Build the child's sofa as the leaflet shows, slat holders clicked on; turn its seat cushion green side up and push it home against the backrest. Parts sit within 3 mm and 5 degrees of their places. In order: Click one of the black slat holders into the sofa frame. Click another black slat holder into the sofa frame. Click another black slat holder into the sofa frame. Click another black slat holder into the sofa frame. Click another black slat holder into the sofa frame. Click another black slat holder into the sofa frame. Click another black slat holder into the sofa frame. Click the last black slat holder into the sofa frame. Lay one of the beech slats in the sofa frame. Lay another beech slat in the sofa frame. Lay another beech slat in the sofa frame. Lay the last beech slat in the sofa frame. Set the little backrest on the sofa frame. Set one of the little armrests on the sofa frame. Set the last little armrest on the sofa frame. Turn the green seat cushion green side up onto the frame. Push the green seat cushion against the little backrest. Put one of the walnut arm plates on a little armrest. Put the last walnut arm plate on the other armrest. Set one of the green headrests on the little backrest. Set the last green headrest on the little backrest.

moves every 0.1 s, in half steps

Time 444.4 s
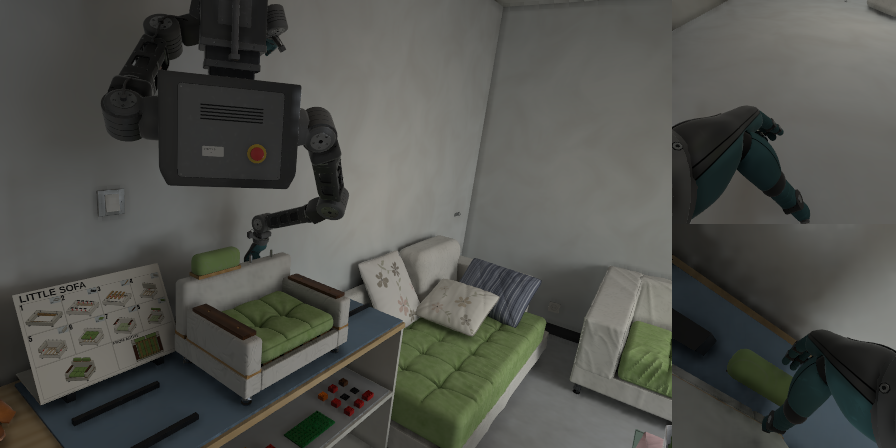C514 R436667668534590472430544557078t515500625i521593626m504593626r487594622e505576623 L425456680432555548460527412096t515512623i521394624m504394625r487393622e371459595

R500500500
hold
hold
hold
R498500500
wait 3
R500512500
R502526500
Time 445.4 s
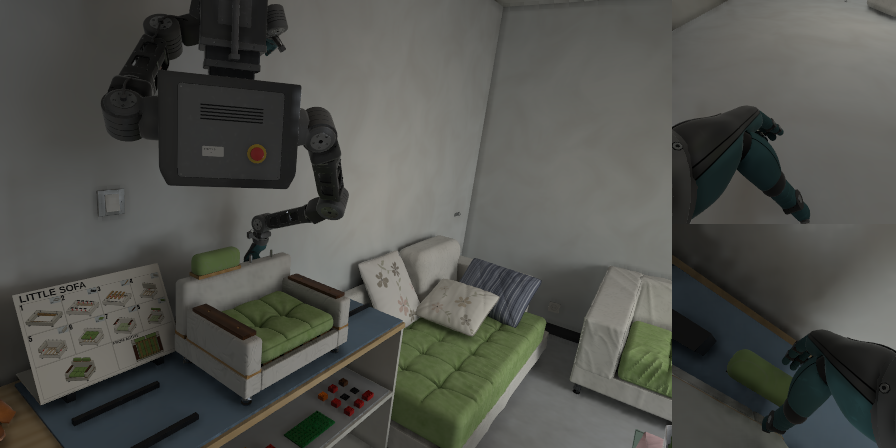C514 R435667668534590472430544557078t515500625i521593626m504593626r487594622e504576623 L425456680432555548460527412096t515512623i521394624m504394625r487393622e371459595

R502546500e474506500
R502560500e464508500
R500566502e456512495
R500562500
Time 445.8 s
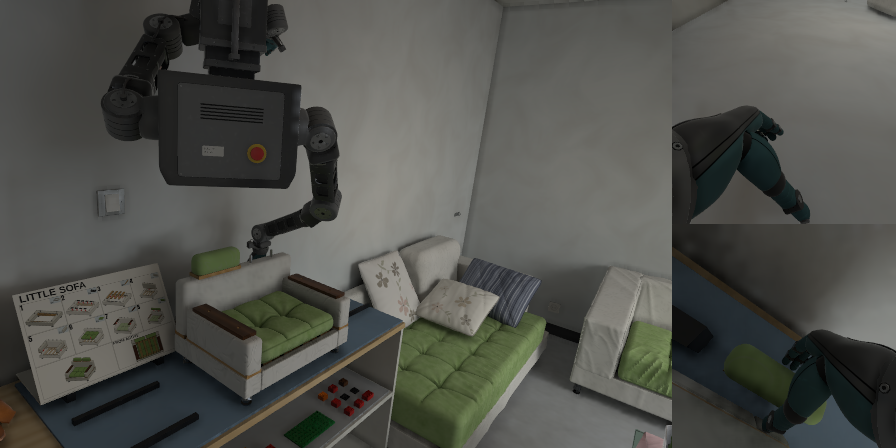C514 R436678669534590472430544557078t515500625i521593626m504593626r487594622e498578622 L425456680432555548460527412096t515512623i521394624m504394625r487393622e371459595

R500546500
R500530500
R500514500
hold
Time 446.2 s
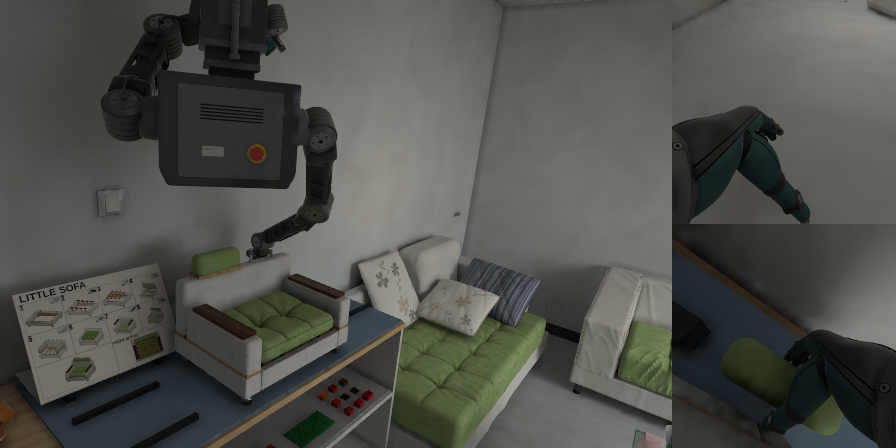C514 R436685669534590472430544557079t515500625i521593626m504593626r487594622e492579621 L425456680432555548460527412096t515512623i521394624m504394625r487393622e371459595

hold
Rt500499500i500489500m500489500r500488500
hold
Ri500490500m500488500r500488500
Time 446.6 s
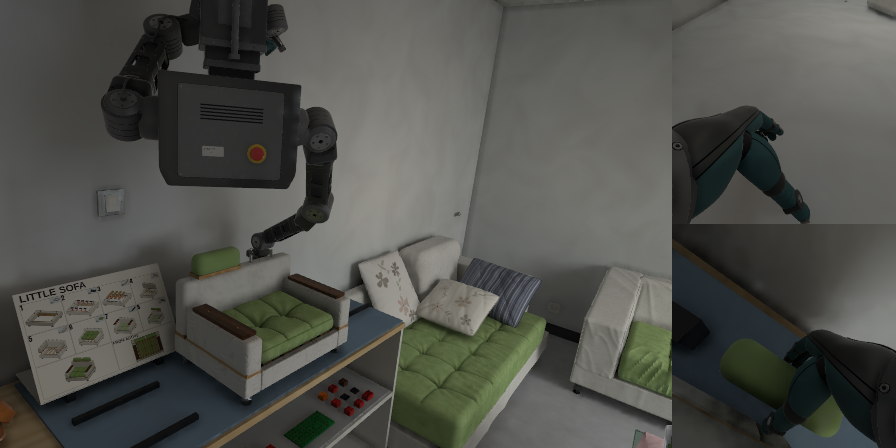C514 R436685669534590472430544557074t515497624i521586626m504586626r487584622e492579621 L425456680432555548460527412096t515512623i521394624m504394625r487393622e371459595

Rt500509501i500501500m500501499r500499500
Rt501529500i500494500m500498499
Rt502546496i499485499m501494498r500503500
Rt502546494i499479498m501489498r500495500
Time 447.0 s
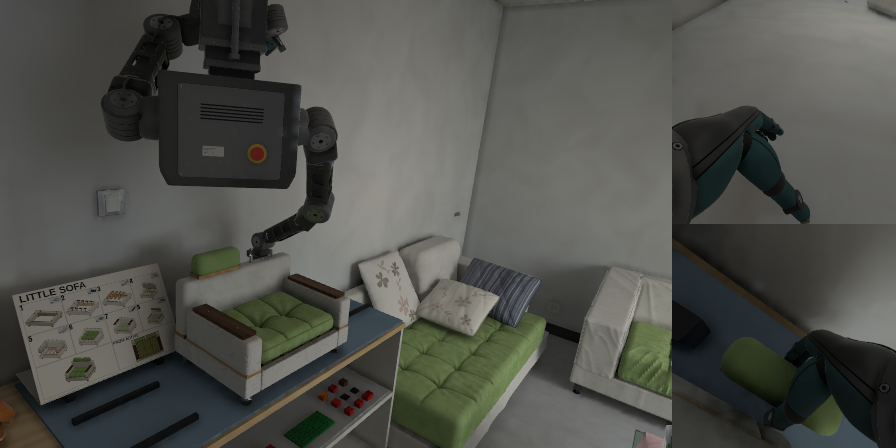C514 R436685668534590472430544557066t516506625i521586626m504586626r487585622e493579621 L425456680432555548460527412096t515512623i521394624m504394625r487393622e371459595

Rt501542492i499474496m500484497r500492499
Ri499473496m500483497r501491499
R498506500500500498500t501536493r501491499
Rr501491499
